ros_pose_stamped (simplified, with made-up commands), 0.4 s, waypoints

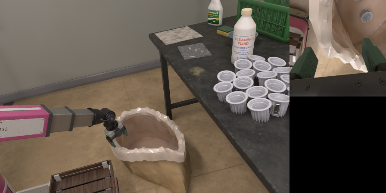R 499 317 385, 15 4 -99, 84 52 15, 85. Camera 554 -639 1263, 11 83 -55, 97 -22 -14
pose: {position: {x: 0.4990, y: 0.3174, z: 0.3847}, orientation: {x: 0.488, y: 0.869, z: 0.057, w: 0.057}}
gripper: {position: 0.0850}

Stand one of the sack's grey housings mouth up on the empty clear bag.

pose: {position: {x: 0.4984, y: 0.3219, z: 0.3166}, orientation: {x: 0.487, y: 0.870, z: 0.068, w: 0.041}}
